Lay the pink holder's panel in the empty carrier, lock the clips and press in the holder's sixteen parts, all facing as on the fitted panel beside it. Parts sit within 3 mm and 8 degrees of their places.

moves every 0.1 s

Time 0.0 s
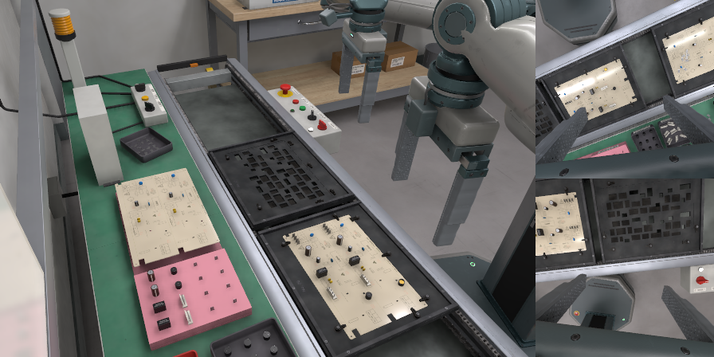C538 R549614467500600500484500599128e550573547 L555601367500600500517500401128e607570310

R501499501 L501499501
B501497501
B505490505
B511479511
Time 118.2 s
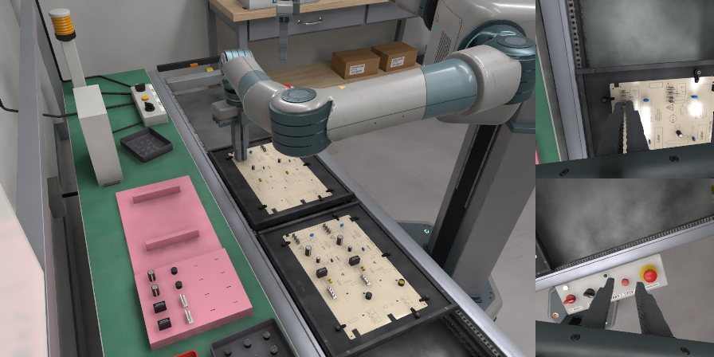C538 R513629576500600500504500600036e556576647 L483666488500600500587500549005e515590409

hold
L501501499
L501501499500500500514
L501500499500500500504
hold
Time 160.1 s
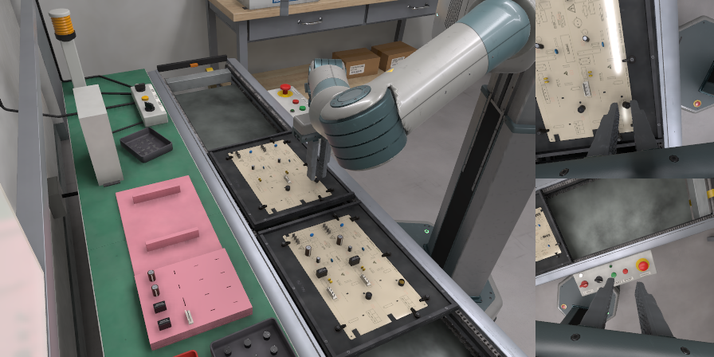C538 R513595575500600500504500600036e556542647 L532661463500600500590500543020e535575380

L501499500500456500500
L501499500500439500500e508516497
L501499499500434500500
L501499499500433500500
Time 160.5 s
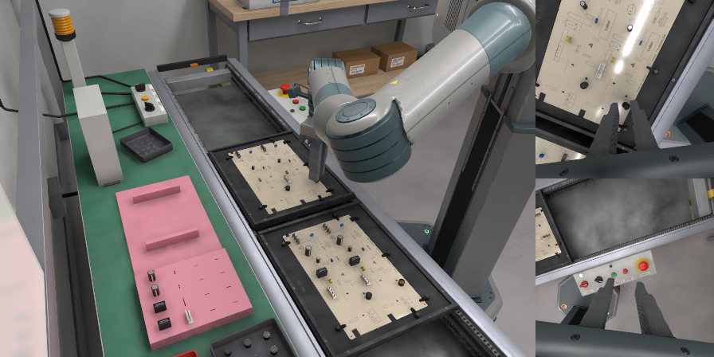C538 R513595575500600500504500600036e556542647 L532661463500600500545500590020e537580380

L501499500500432500500e508517500
L501499500500432500500
L501500500500436501500
L501500500498454506500
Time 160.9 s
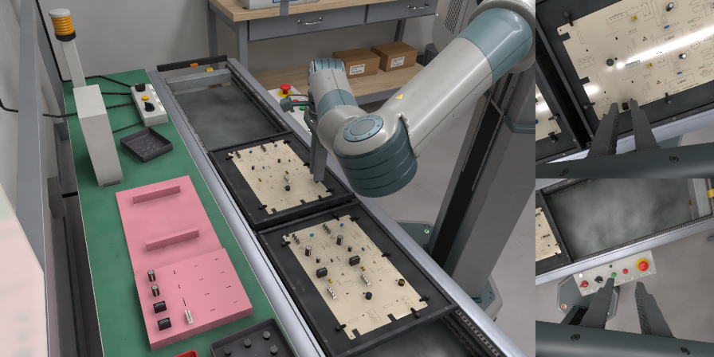C538 R513595575500600500504500600036e556542647 L532661463500600500470500595020e540586379

L502501500496475512500
L502501501493492516500
L502500501492498518500e491513520
L502500501492500518500
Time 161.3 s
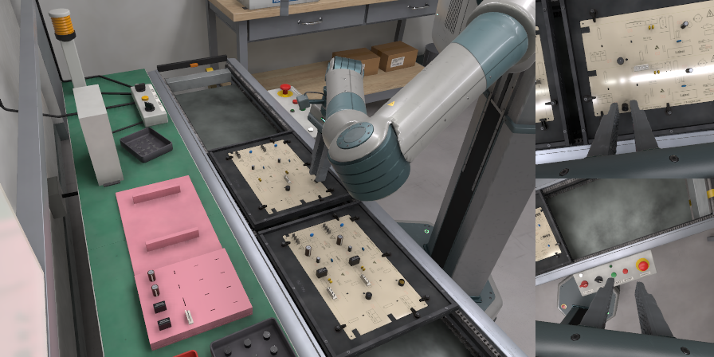C538 R513595575500600500504500600036e556542647 L532662463483598492457500590020e540591383

R501499500 L502499500492500518500
L503500500491500517500e487513529
L503499501491500517500e482508533
L503499501491500518500e478504538
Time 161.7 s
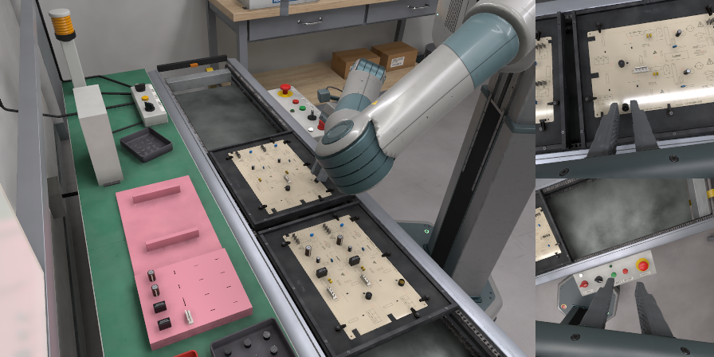C538 R513595575500600500504500600036e556542647 L533662464464592483458500591020e536596392

L502498501492500517500e479503538
L502498500494500512500
hold
L501499499499500502500
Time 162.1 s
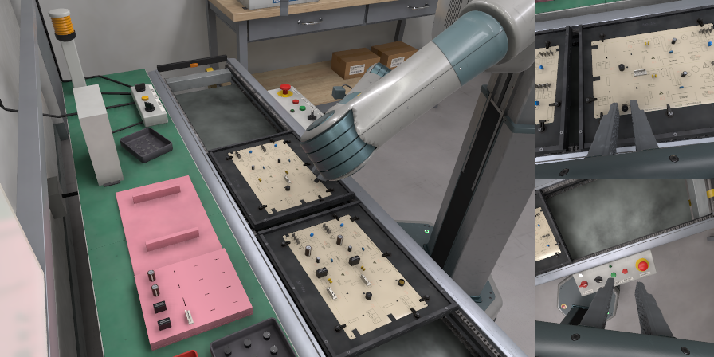C538 R513595576500600500504500600036e556542647 L533662464452585478458500591020e531597402

hold
hold
hold
L499501499e496493500
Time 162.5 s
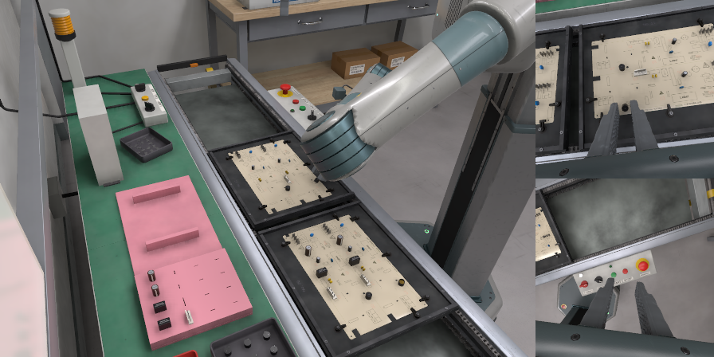C538 R513595575500600500504500600036e556542647 L533662464452585478458500591020e531597402

L498503499e493489500
L497505498e493488500
L497506498500500499500e494489500
L498506498e496492499
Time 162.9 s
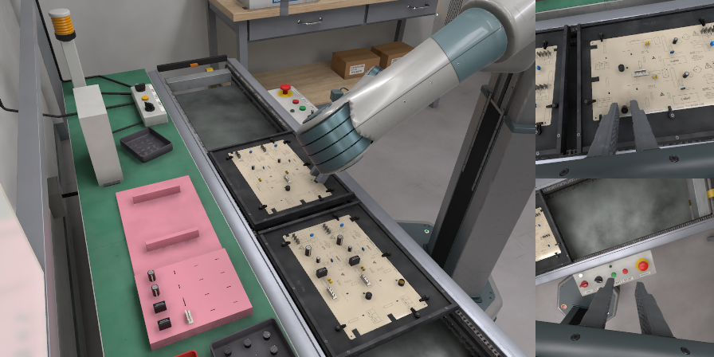C538 R513595576500600500504500600036e556542647 L532663464452585478458500591020e529594403

L498504498
hold
L500500499
L501500499
L501500499500500500489
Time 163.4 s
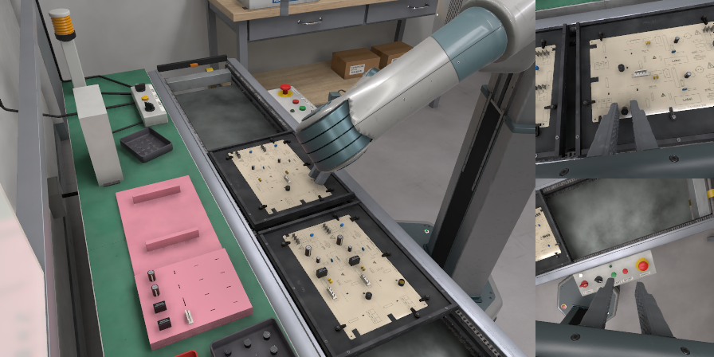C538 R513595575500600500504500600036e556542647 L531665463453585478458500591020e528593403

hold
hold
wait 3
L501497500
L501496500
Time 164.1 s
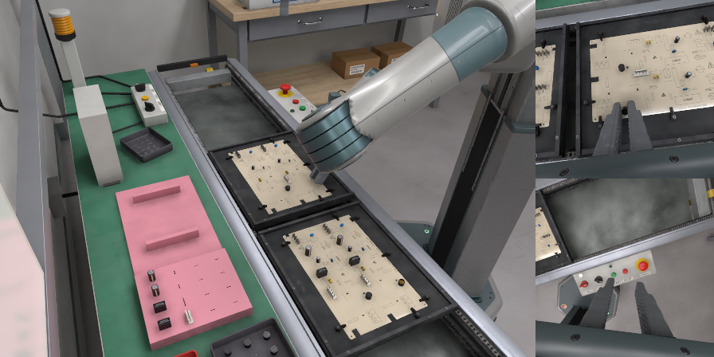C538 R513595576500600500504500600036e556542647 L531665463453585478458500591011e529593402

L500495500502500496500
L500496500504500492500
L499496499507500486500
L500498499509500483500
